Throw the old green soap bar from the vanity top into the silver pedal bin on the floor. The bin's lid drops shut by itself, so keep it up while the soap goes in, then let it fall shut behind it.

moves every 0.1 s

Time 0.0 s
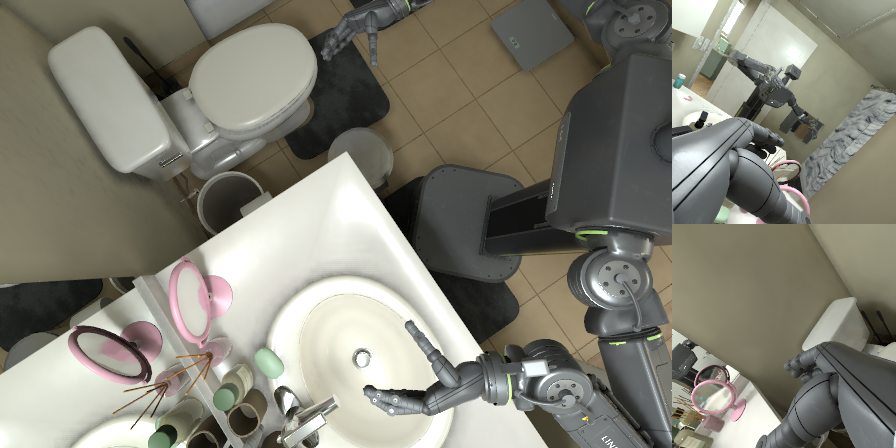C584 R509684350473518406408524531081t513490603i518589604m503590605r489590602l476588586e608693415 L521636220417519553554501584080t513510603i518411604m503411605r489410602l476412586e625650170

R501499500 L501499500
hold
Li501500500r500509501l500502501
Lm501500500r500536496l502520506
Li502500500m502500500r502554473l505545497
Lr502545457l506552473
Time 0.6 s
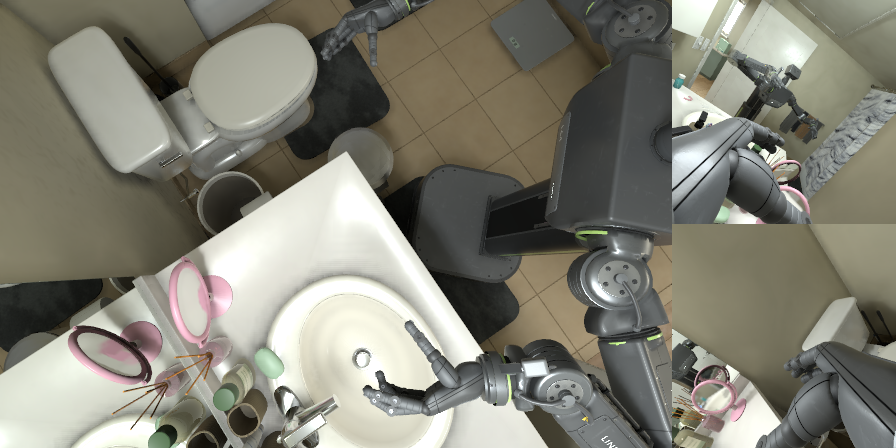C584 R509684350473518406408524531081t513490603i518589604m503590605r489590602l476588586e608693415 L521636220417519553554501584080t513510603i519411604m504411605r489446597l478434591e625650170

Lr502521461l504534460
hold
Ll500500487
Lr500500498l501500498
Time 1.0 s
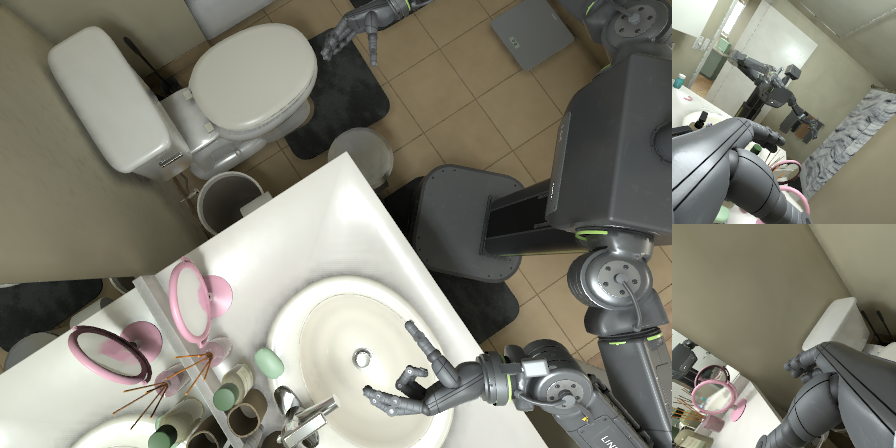C584 R509684350473518406408524531081t513490603i518589604m503590605r489590602l476588586e608693415 L521636220417519553554501584080t513511603i520411604m505411605r491467558l482468552e625650170

L500500501r500500498l500500498
L495500501497500500500l500499498
L484501503494500500500
L470504505490501500500r500500499e464498497
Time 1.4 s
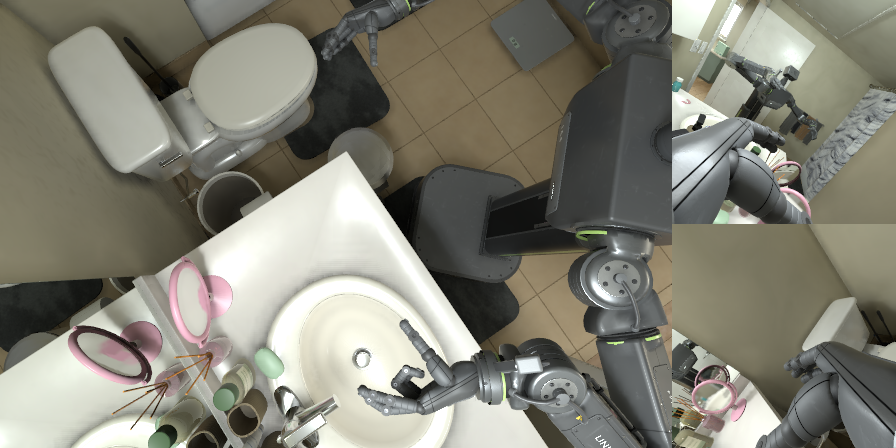C584 R509684350473518406408524531081t513490603i518589604m503590605r489590602l476588586e608693415 L518636220417521552554504584080t513511603i520411604m505411605r491467557l482467550e622650170

L456510506487501499500e448503498
L443519506486500499500e436512500
L434533504486497497500e425528504
L429550500487494495500e423545509
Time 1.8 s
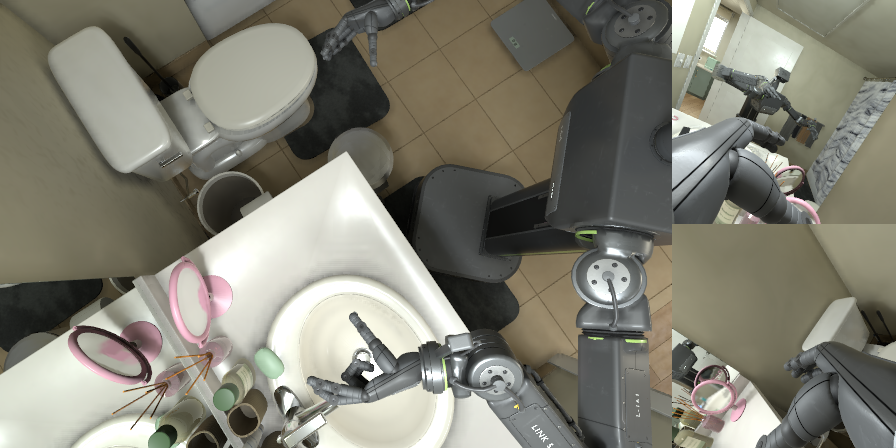C584 R509684350473518406408524531081t513490603i518589604m503590605r489590602l476588586e608693415 L500643222418531548555516582080t513511603i520411604m505411605r491467556l482467550e604653170

L429572492488490492500e430561516
L436594482490487489500e441577522
L448614471491483484500e459588526
L466629461492480481500e478593529
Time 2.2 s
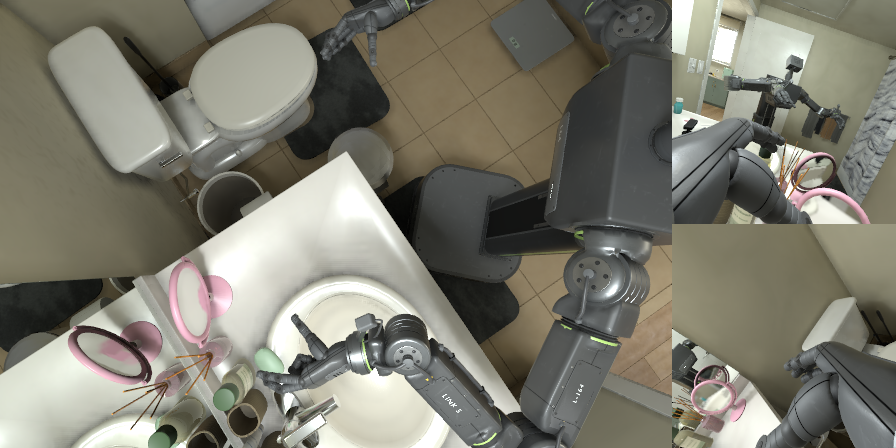C584 R509684350473518406408524531081t513490603i518589604m503590605r489590602l476588586e608693415 L479672216418546533546519587080t513511603i520411604m505411605r491467556l482467550e584674175

L486636456492478478500e496589530
L504632456492478477500e508579529
L516615462493481478500e515565526
L521590470494485482500e515548521
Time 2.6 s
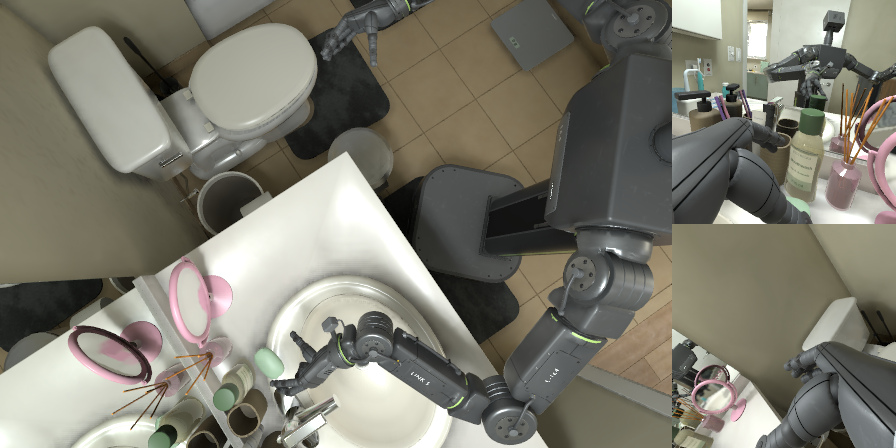C584 R509684350473518406408524531081t513490603i518589604m503590605r489590602l476588586e608692415 L479712202426566512531517594080t513511603i520411604m505411605r491467556l482467550e584699183

L518558481496490488500e511531515
L511531490
hold
hold
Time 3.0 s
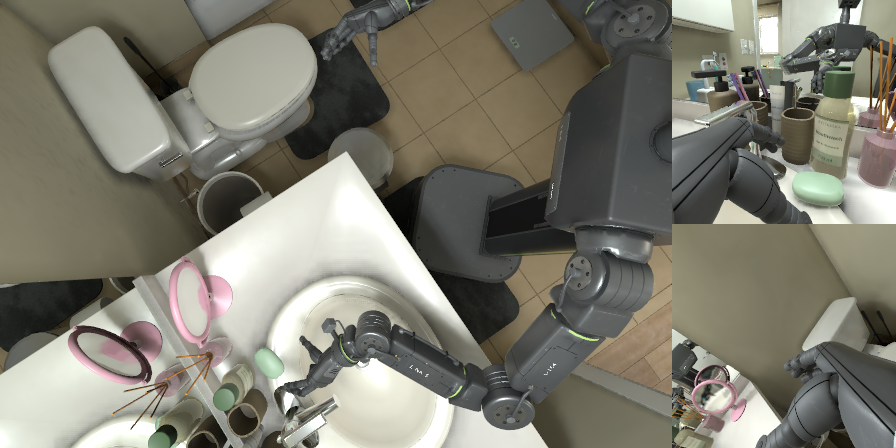C584 R509684350473518406408524531081t513490603i518589604m503590605r489590602l476588586e608692415 L482724198431572506526517595080t513511603i520411604m505411605r491467556l482467550e587706186

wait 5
L502498500
hold
hold
hold
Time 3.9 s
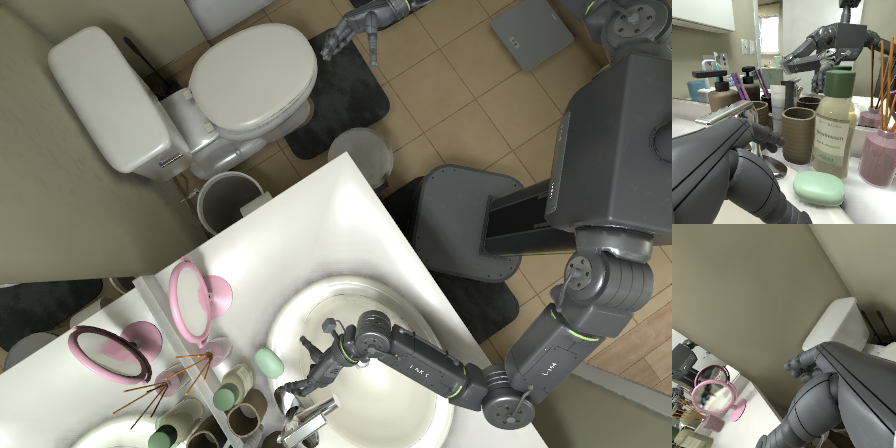C584 R509684350473518406408524531081t513490603i518589604m503590605r489590602l476588586e608692415 L483723198431572505525517595080t513511603i520411604m505411605r491467556l482467550e587706186

L497503498502502500500t500499500i500503501m500501500
L492508495503504500500t500495501i500508501m500505500
L483516489506508500500t500496501i500507501
L475523485509511500500t500493501i500505500m500505500
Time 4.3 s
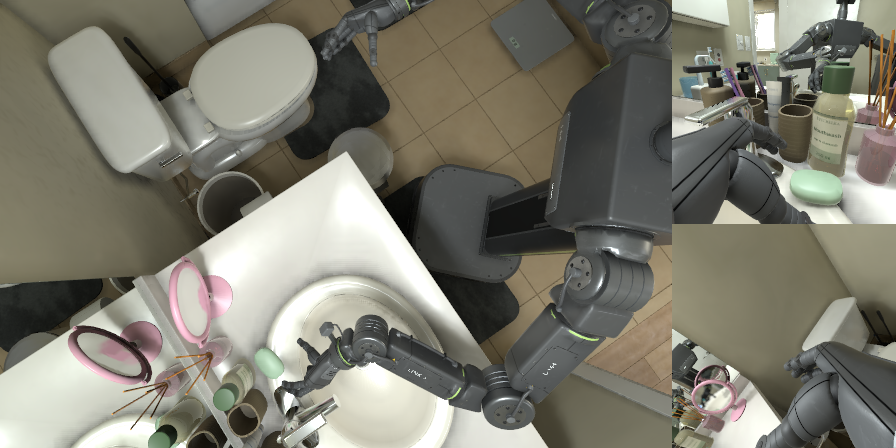C584 R509684350473518406408524531081t513490603i518589604m503590605r489590602l476588586e608692415 L481725197431572509528515595080t513508604i520417606m505413605r491467556l482467550e587706186

L472527484510513500500i500502500m500505500
L474528485509512500500t500495501m500502500
L479526489507509501500t500485501i500507501m500507500r500500498l500500498
L484523494505506501500t500498500i500501500m500501500r500499499l501500500
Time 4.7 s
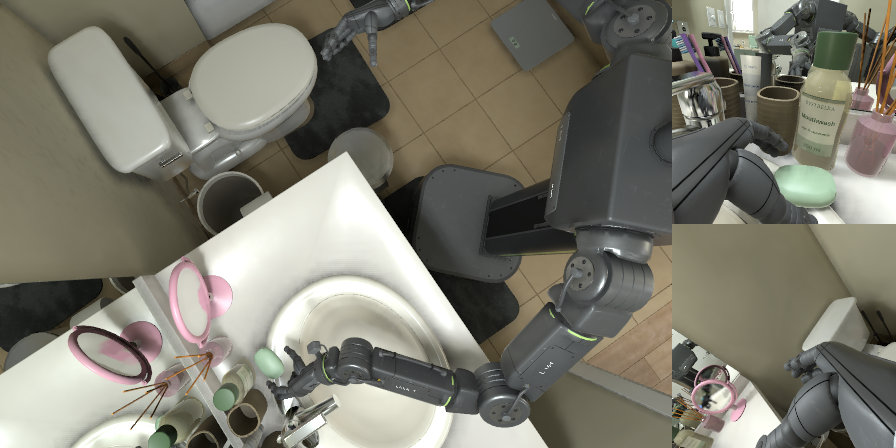C584 R509684350473518406408524531081t513490603i518589604m503590605r489590602l476588586e608692415 L471735193434571526541505591066t513499605i520421606m505419605r491467556l482467550e585706188

L489521498t500491500i500505500m500506500r500499498l501500499
L493519501t500507499i500497499m500499500r500500501l500500501
L496515502r500500501
L497510502i500496500
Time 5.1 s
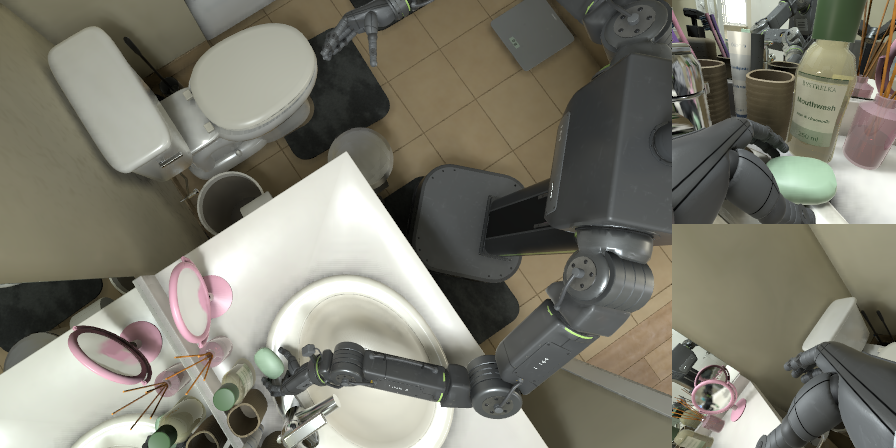C584 R509684350473518406408524531081t513490603i518589604m503590605r489590602l476588586e608692415 L468741192435570530544503590064t513498605i520422605m505421605r492466555l482467550e582709191

hold
hold
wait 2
Lt500496500i500504500m500505500
hold
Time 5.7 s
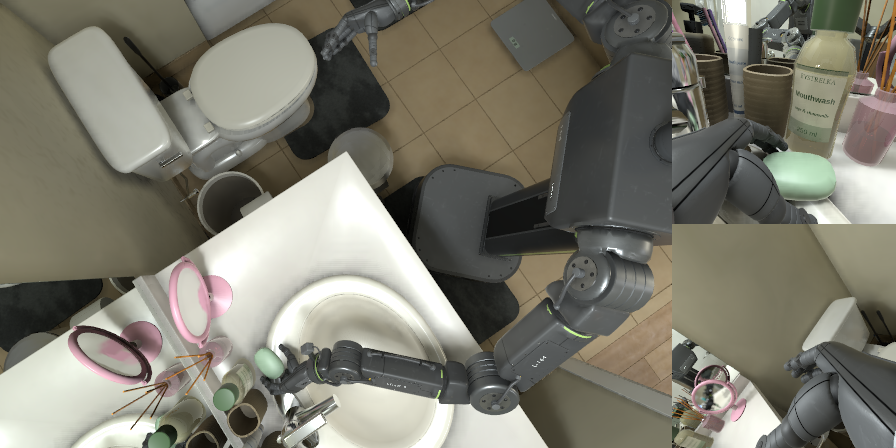C584 R509684350473518406408524531081t513490603i518589604m503590605r489590602l476588586e608692415 L468743193434570529544503590068t513501605i520420606m505420605r492466556l482467550e582710192

Lt500496500i500504500m500505500
Lt500496500i500504500m500505500
Lt500496500i500504500m500505500
Lt500496500i500504500m500502500
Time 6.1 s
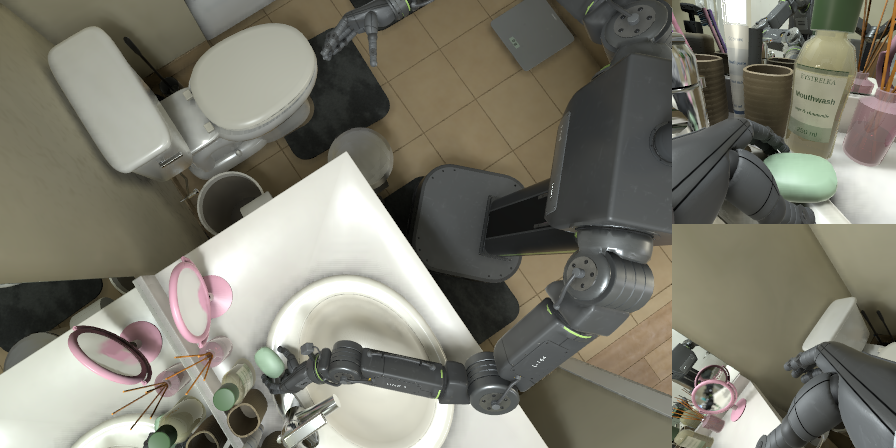C584 R509684350473518406408524531081t513490603i518589604m503590605r489590602l476588586e608692415 L467743193434570529544503590057t513495605i520426606m506426605r492466556l482467550e582710192

Lt500496500i500504500m499500500
Lt500496500i500504500
Lt500496500i500504500
Lt500496500i500504500
